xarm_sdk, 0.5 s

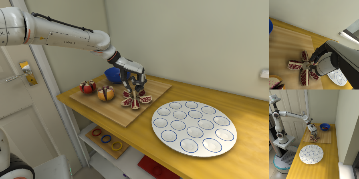R 588 221 95, 0 -1 -100, 97 -23 0, 18, tips 22 47 177, 34 86 178, 9 86 178, -14 58 93, -31 56 84. Base. Camera 282 -365 452, 41 77 -48, 86 -51 -9
arm.set_servo_cartesian([588.4, 221.0, 94.6, -180.0, 0.4, 76.6])
arm.set_gripper_position(110)
arm.move_thumb(21.6, 47.1, 177.0)
arm.move_index(33.7, 85.7, 178.1)
arm.move_middle(9.3, 86.4, 178.1)
arm.move_ring(-13.7, 57.6, 93.3)
arm.move_little(-30.7, 56.2, 83.8)
base.move(0.0, 0.0, 0.0)

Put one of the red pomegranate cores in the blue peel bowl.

arm.set_servo_cartesian([588.1, 220.6, 83.4, -180.0, 0.4, 76.6])
arm.set_gripper_position(10)
arm.move_thumb(21.7, 56.4, 177.1)
arm.move_index(33.8, 77.6, 178.2)
arm.move_middle(9.3, 77.2, 178.2)
arm.move_ring(-13.7, 57.6, 93.7)
arm.move_little(-29.9, 55.4, 83.8)
base.move(0.2, 0.2, 0.0)
